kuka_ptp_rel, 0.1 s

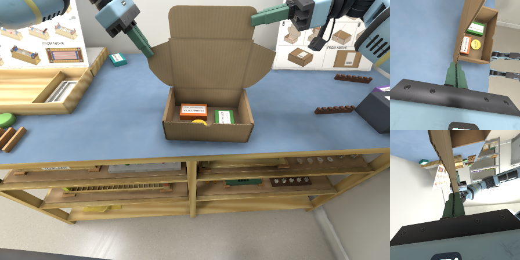R joints 117 29 -62 57 139 -74 114, 652 -94 1146, 0 96 -26, -100 -1 -6, 2. L joints 133 29 -86 58 120 -88 -56, 645 168 1067, 2 -50 -87, -100 -3 0, 2. Torso joints 369. Base. Camera 206 7 1267, 66 5 -75, 8 -100 0

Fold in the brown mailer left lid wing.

R: PTP_REL {A1 -1.57, A2 2.84, A3 -0.04, A4 6.15, A5 -0.95, A6 5.05, A7 -6.84}
R: GRIP(1.3)
L: PTP_REL {A1 -0.08, A2 0.01, A3 -0.01, A4 -0.04, A5 0.00, A6 0.03, A7 -0.07}
L: GRIP(0.4)
